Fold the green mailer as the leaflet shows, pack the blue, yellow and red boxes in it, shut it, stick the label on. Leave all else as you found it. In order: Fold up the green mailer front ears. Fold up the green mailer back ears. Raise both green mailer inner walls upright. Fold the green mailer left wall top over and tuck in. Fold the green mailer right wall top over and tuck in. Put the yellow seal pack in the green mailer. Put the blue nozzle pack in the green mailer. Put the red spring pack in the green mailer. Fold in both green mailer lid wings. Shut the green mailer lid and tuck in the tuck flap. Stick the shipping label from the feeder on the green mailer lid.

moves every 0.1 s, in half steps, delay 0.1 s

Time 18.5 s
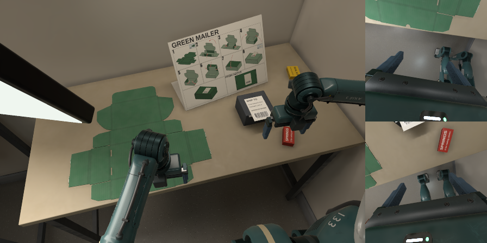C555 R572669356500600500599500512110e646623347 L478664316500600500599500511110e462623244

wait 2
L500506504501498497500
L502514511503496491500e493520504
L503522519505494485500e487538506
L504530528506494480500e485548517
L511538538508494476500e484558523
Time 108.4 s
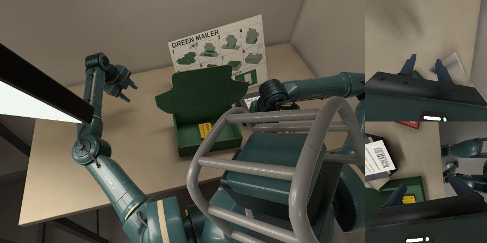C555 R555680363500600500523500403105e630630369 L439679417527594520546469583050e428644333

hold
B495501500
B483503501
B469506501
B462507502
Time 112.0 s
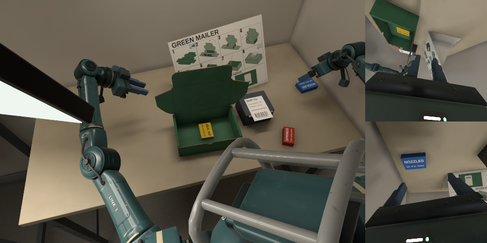C555 R626686439481587545410503456105e649645340 L458661406571567523468502595030e437643323

R519532521503516505500e494510506
hold
hold
hold
R498528501500498500503
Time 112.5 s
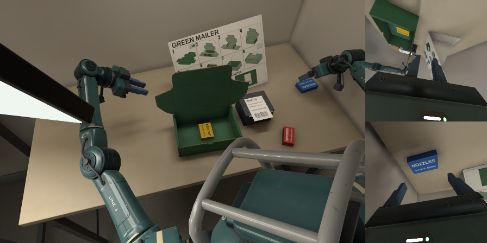C555 R631694445483585550405500469105e648647342 L458661406571567523468502595030e437643323

R497554502
R497560502500498500497
R498544501
R500536500
R500532500500500500497
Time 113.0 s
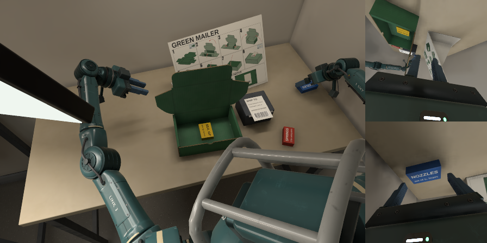C555 R630705445483585550405500467104e647651343 L458661406571567523468502595030e437643323

R498520501
R498506501500500500497
hold
hold
R500500500500500500497
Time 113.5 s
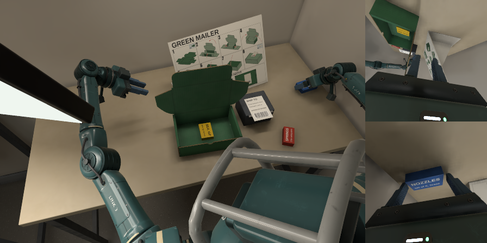C555 R630709445483585550405500467098e646652343 L458661406571567523468502595030e437643323

hold
R500500500500500500497
hold
R500500500500500500497
hold
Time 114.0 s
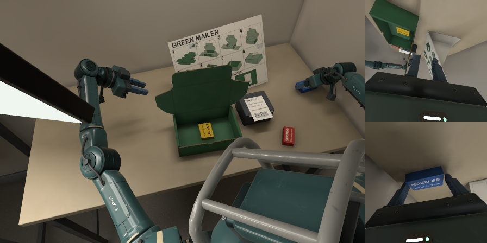C555 R630709445483585550405500467092e646652343 L458661406571567523468502595030e437643323

R500500500500500500497
hold
R500500500500500500497
hold
R500500500500500500497
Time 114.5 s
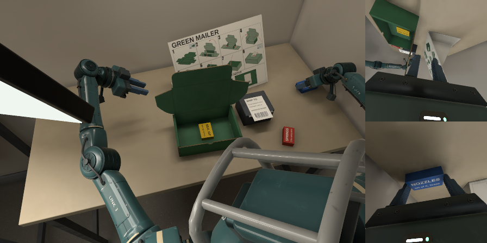C555 R630709445483585550405500467083e646652343 L458661406571567523468502595030e437643323

hold
R500500500500500500497
hold
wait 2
R499454498
R499410498
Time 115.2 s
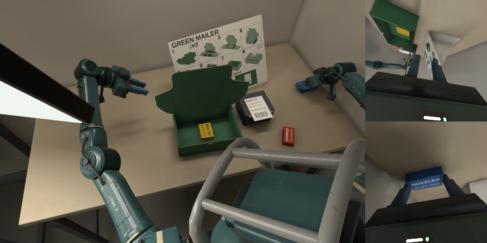C555 R630709445483585550405500467079e646652343 L458661406571567523468502595030e437643323

R498386497
R493398490
R474424474500492500500
R453452457500484500500
R434476438500476500500
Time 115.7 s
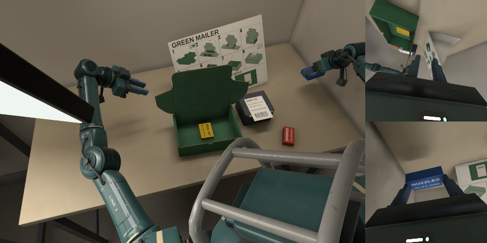C555 R626684442481585550407500464079e649645341 L458661406571567523468502595030e437643323

R422492427500472500500
R416502421500472500500
R413504421500472500500e520498473
R414504420500470500500e516496477
R414502420498470501500e512498482
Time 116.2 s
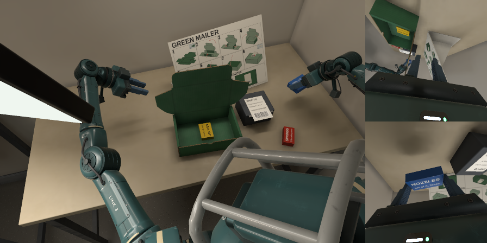C555 R605682423470585544418501443079e656644332 L458661406571567523468502595030e437643323

R414504420498472501500
R414502420498472501500
R414502420500470500500
R417502423500470500500
R409502433498470501500
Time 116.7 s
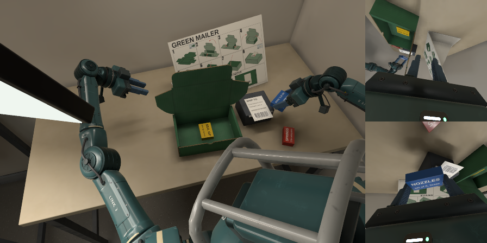C555 R583683401459585535436501423079e658644329 L458661406571567523468502595030e437643323

R403500446498470501500
R395498463500470500500e457490554
R391496475500470500500e443482563
R388496482500470500500e434486567
R388496482500468500500
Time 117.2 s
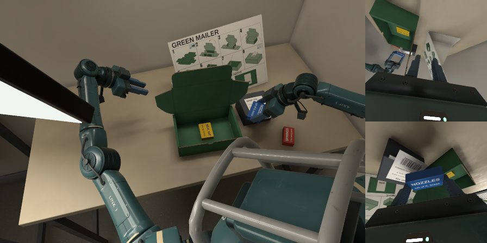C555 R556683391452585522459500409079e650642340 L458661406571567523468502595030e437643323

R386496483500468500500
R389496484500470500500
R389496484498470501500
R388496482498468501500
R391496483501468502500e405496538
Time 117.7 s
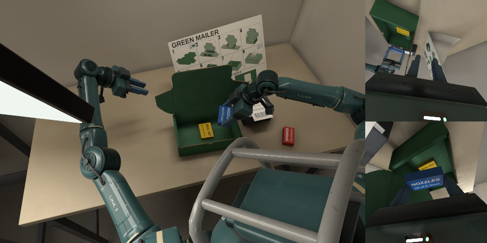C555 R526682386448585507486499401079e628642356 L458661406571567523468502595030e437643323

R388496482501468502500e395492533
R391496483500470500500e392496525
R398496483500472500500
R436496489501482502500
R477498498 L500498500
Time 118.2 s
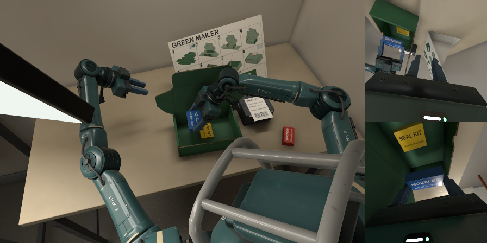C555 R498681382448585492514499401079e600641364 L458661406571567523468502595030e437643323

hold
hold
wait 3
R501500502
hold
hold
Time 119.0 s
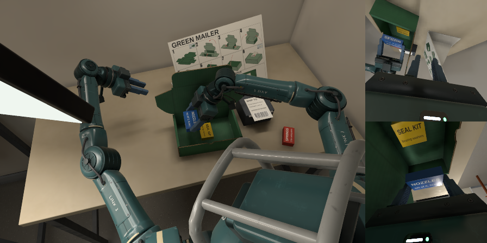C555 R497681382447585492515500401079e598641365 L458661406571567523468502595030e437643323

hold
R500536500
R500572500
R500590500
R500584500
R499572498
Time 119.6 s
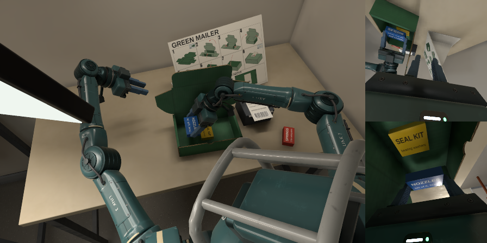C555 R497693382447585492515500401079e598647365 L458661406571567523468502595030e437643323

R500562500
R500544500
R500532500
R500518500
R500506500
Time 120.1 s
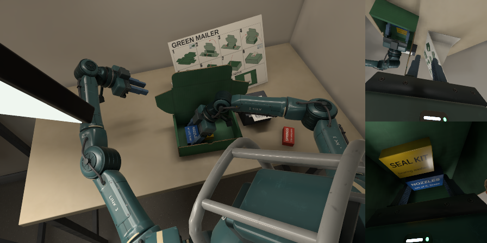C555 R497708382447585492515500401079e598655364 L458661406571567523468502595030e437643323

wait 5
R500500500
hold
R500500500500500500496
R500500500500500500509
R500500500500500500513
hold
hold
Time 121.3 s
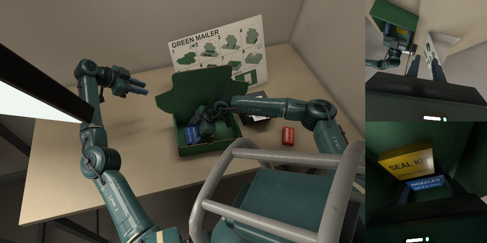C555 R497708382447585492515500401091e598655364 L458661406571567523468502595030e437643323

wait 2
R500498500
R500490500
R500454500
R502416499
R503396498
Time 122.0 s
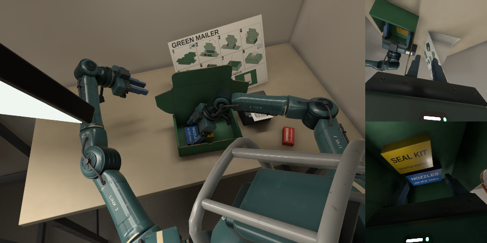C555 R497702382447585492515500401092e598654364 L458661406571567523468502595030e437643323

R508398497501500497503
R528422496500504496500
R553446494499506491500
R580472491499510487500e556466490
R599490488498512482503e573470484
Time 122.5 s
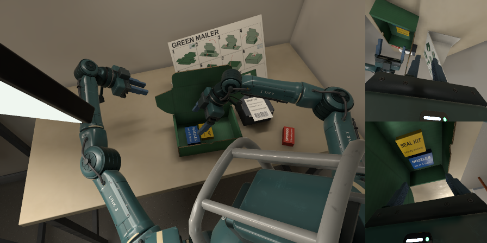C555 R505681381451587494511499401095e603642364 L458661406571567523468502595030e437643323

R610500486500514481500
R613502486500514481500
R610502486499512479500
R610502486497512481504
R612502485497512481500
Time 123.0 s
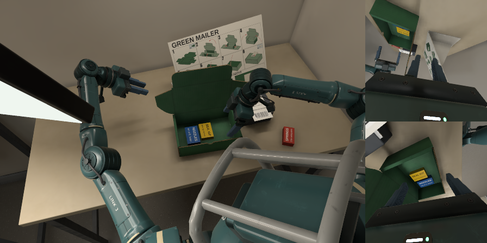C555 R533680377466594498499498400101e623636358 L458661406571567523468502595030e437643323

R613502486499514479500
R612506489499514479500e565494458
R608512494500512481500e562496455
R605524501498512482500
R603534507498512482500
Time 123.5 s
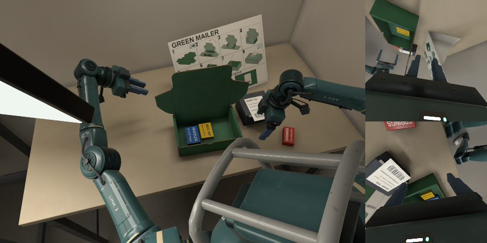C555 R563682374482598500487498401102e641635347 L458661406571567523468502595030e437642323

R601542513498512482500
R600544514498512482500
R600546514498512482500
R594542516499510484500
R559526510501506490500
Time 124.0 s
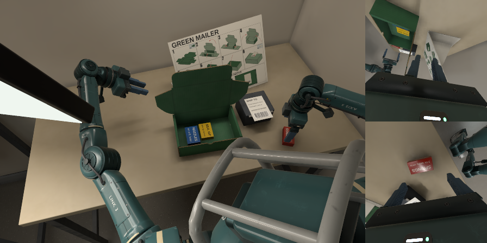C555 R589693377497600500476499403102e653641336 L458661406571567523468502595030e437643323

hold
R501500502
hold
R500504500500500500503
R494528499
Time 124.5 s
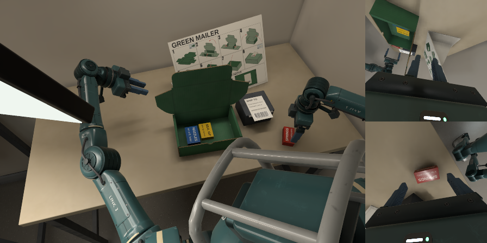C555 R594695378500600500474500403103e655642333 L458661406571567523468502595030e437643323

R493552500500498500497
R493556500
R496544500500498500497
R497536499e496504505
R500532500500500500497e500500500
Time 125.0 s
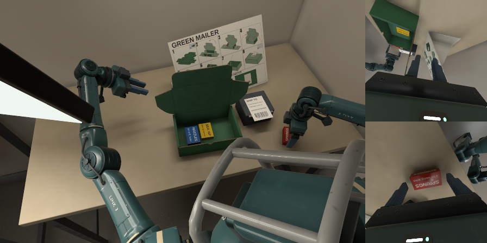C555 R593707378500600500475500403099e654645334 L458661406571567523468502595030e437643323

R500520500
R500506500500500500497
hold
R500500500
R501500502500500500497
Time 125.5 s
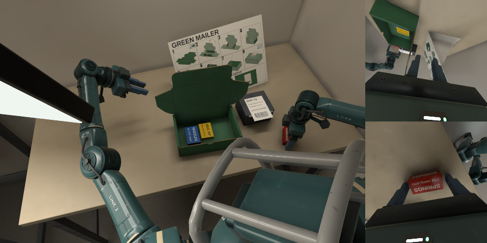C555 R593710378500600500475500403093e654645335 L458661406571567523468502595030e437642323

hold
R500500500500500500497
hold
R500500500500500500497
hold
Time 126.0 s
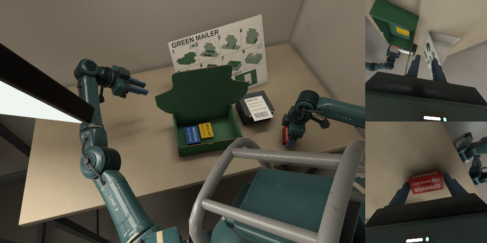C555 R593710378500600500475500403084e654645335 L458661406571567523468502595030e437643323

R500500500500500500497
hold
R500500500500500500497
hold
R500500500500500500497
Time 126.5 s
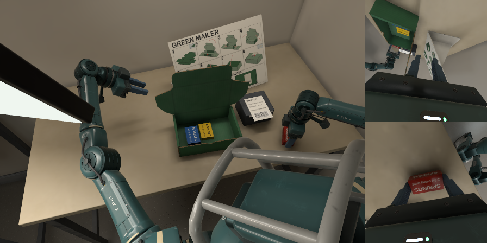C555 R593710378500600500475500403078e654645335 L458661406571567523468502595030e437643323

hold
R500500500500500500497
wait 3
R500460500
R496422498
R481410496500496500500
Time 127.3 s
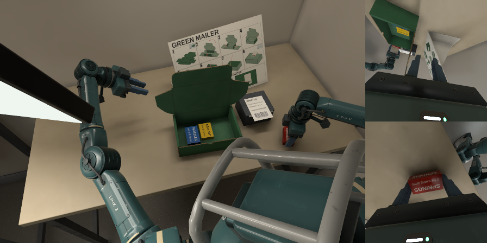C555 R593708378500600500475500403074e654645335 L458661406571567523468502595030e437643323

R462426493500492500500
R440442491500486500500
R423454488500482500500
R413460487500480500500e446470549
R411462488500480500500e441468548
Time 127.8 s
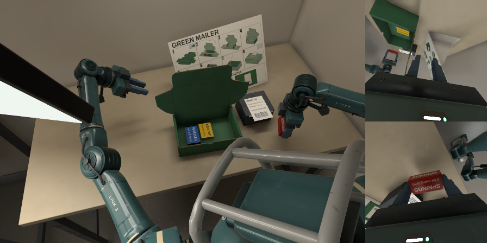C555 R581689376500600500484500401074e648639341 L458661406571567523468502595030e437643323

R413466494500478500500e433472548
R414472508500478500500e428480547
R419484529500480500500e427486542
R423496547500482500500e421490540
R429502560500482500500
